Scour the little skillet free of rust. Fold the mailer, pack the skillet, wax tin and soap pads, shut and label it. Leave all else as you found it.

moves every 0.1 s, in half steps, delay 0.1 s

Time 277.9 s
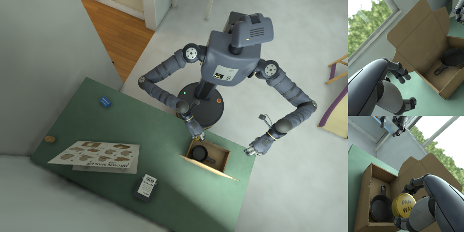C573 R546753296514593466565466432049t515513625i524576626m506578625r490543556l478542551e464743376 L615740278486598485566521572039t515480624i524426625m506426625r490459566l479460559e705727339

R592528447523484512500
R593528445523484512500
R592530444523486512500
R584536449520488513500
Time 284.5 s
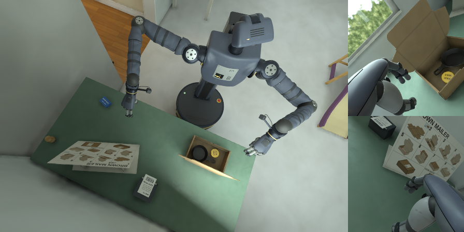C573 R440759342500600498463498407076t515501625i524592626m506592625r490541566l478540559e456694443 L615740278486598485566521572039t515480624i524426625m506426625r490459566l479460559e705727339

R404504544502518501500
R403504543500518500500
R403506543500518500500
R403504543502518501500
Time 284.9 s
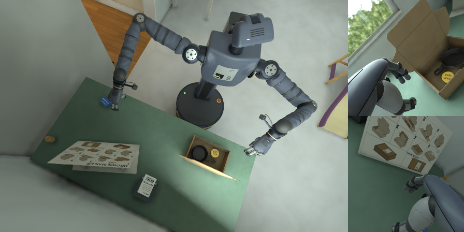C573 R419760351500600498451498413076t515501625i524592626m506592625r490541566l478540559e457692445 L615740278486598485566521572039t515480624i524426625m506426625r490459566l479460559e705727339

R404504541502518501500
R404504541502518501500
R405506542502518501500
R415516539500516500500
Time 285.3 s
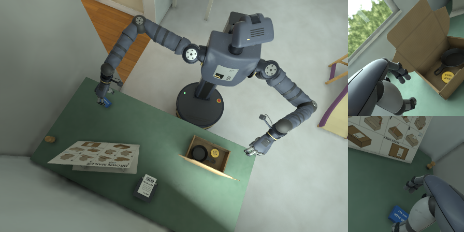C573 R398760360500600499440499420076t515501625i524592626m506592625r490541566l478540559e456694444 L615740278486598485566521572039t515480624i524426625m506426625r490459566l479460559e705727339

R429532531500514500500
R455560519502510501500
R481580507
R496558502
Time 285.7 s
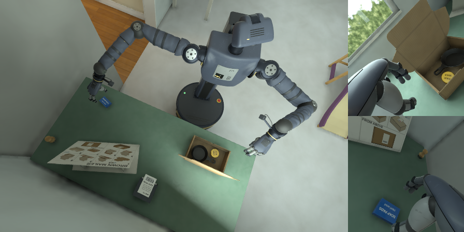C573 R385769366501600500433500426076t515501625i524592626m506592625r490541566l478540559e454699440 L615740278486598485566521572039t515480624i524426625m506426625r490459566l479460559e705727339

hold
R502502501
hold
hold
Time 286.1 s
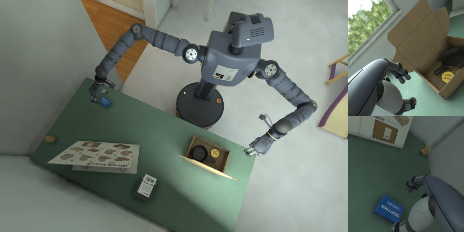C573 R385774366500600500433500426076t515501625i524592626m506592625r490541566l478540559e453701438 L615740278486598485566521572039t515480624i524426625m506426625r490459566l479460559e705727339

hold
hold
R500502500
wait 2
R498534499t500508500i500492500m500492500
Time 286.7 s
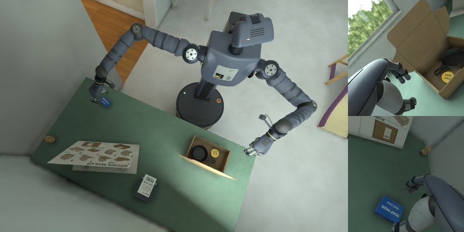C573 R384774366500600500433500426076t515501625i524592626m506592625r490541566l478540559e453701438 L615740278486598485566521572039t515480624i524426625m506426625r490459566l479460559e705727339

R498566499500502500500t500512500i500489500m500488500
R501576498t500511500i500489500m500488500
R500566500500502500500t500510500i500489500m500488500
R500556500t500510500i500489500m500493500
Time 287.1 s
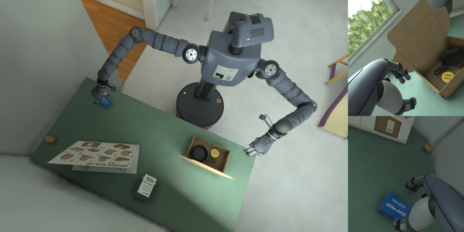C573 R384785365500600500432500426056t515511625i524582626m506582626r490541566l478540559e451705435 L615740278486598485566521572039t515480624i524426625m506426625r490459566l479460559e705727339

R500546500t500509500i500495500m500494500
R502530501t500498500m500499500
Rt501507499i499495499m500495499r500500499l501500499
Rt501509499m500494498r500500497l501500498
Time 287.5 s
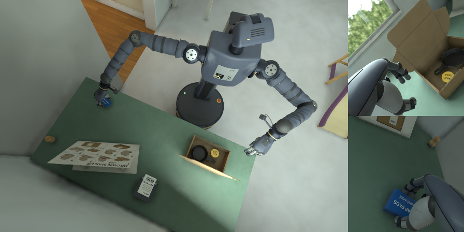C573 R384794365500600500432500427047t515515625i524576626m506576626r490541566l478540559e450708431 L616740278486598485566521572039t515480624i524426625m506426625r490459566l479460559e705727339

Rt501512498i500494499m500493498
Rt501513498i500493499r500500497l500500497
Rt501515498m500493498r500500497
Rt501515498i499492499m500492498l500500498
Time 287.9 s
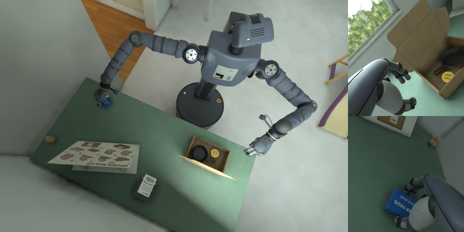C573 R384794365500600500432500427045t515515624i524575625m507575625r490541562l479540556e450708431 L615740278486598485566521572039t515480624i524426625m506426625r490459566l479460559e705727339

Rt501517498r500501497l500501498
R500496500
R500488500t501519497i499491499m499491498r500501498l500501498
R500462500
R500438500t501521496i499489498m499489497r500501498l500501498
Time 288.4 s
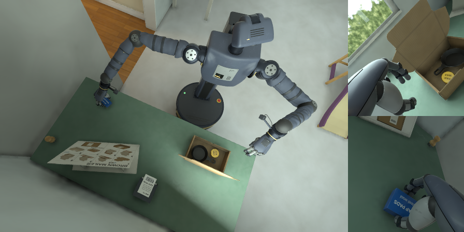C573 R384793365500600500432500427045t515515625i524575626m507575625r490542559l478541554e450708432 L615740278486598485566521572039t515480624i524426625m506426625r490459566l479460559e705727339

R499426502
R500432500t502523496m500489497r500501498
R500460500
hold
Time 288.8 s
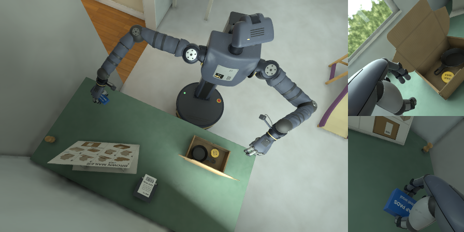C573 R384778365500600500432500427044t515515625i524574626m506574625r490542557l478542552e452702436 L615740278486598485566521572039t515480624i524426625m506426625r490459566l479460559e705727339

hold
R500502500
R500494500
R503458499
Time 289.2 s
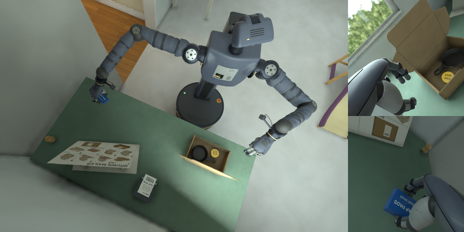C573 R384777365500600500432500427044t515515625i524574626m506575625r490543557l478542552e452702437 L615740278486598485566521572039t515480624i524426625m506426625r490459566l479460559e705727339

R509424496
R529428487500496500500
R554454475500492500500
R575480462500488500500e511486521
